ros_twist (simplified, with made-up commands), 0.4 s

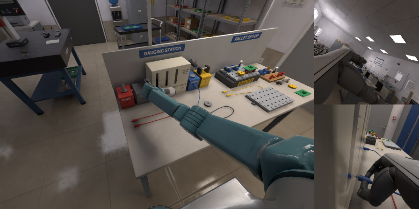R 650 -321 39, 47 -27 -84, -24 -95 17, 2, tips 19 33 106, 18 56 109, 6 46 63. L 140 417 633, 99 12 -4, 10 -92 -37, 96, tips 15 12 123, 21 -106 124, 4 -106 125. Base. Head -22 45. Camera 132 -31 544, 66 -27 -71, -38 -93 0

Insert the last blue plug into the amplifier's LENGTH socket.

right_twist: {linear: {x: 0.025, y: 0.010, z: 0.003}, angular: {x: 0.00, y: -0.01, z: -0.08}}
right_gripper: {position: 0.000}
right_thumb: {thumb_x: 0.000, thumb_y: 0.025, thumb_z: -0.021}
right_index: {index_x: 0.005, index_y: -0.023, index_z: -0.023}
right_middle: {middle_x: 0.000, middle_y: 0.000, middle_z: 0.000}
left_twist: {linear: {x: 0.000, y: 0.000, z: 0.000}, angular: {x: 0.00, y: 0.00, z: 0.00}}
left_gripper: {position: 0.096}
left_thumb: {thumb_x: 0.000, thumb_y: 0.000, thumb_z: 0.000}
left_index: {index_x: 0.000, index_y: 0.000, index_z: 0.000}
left_middle: {middle_x: 0.000, middle_y: 0.000, middle_z: 0.000}
cmd_vel: {linear: {x: -0.001, y: 0.001}, angular: {z: -0.001}}
head: {pan: 0.00, tilt: 0.00}
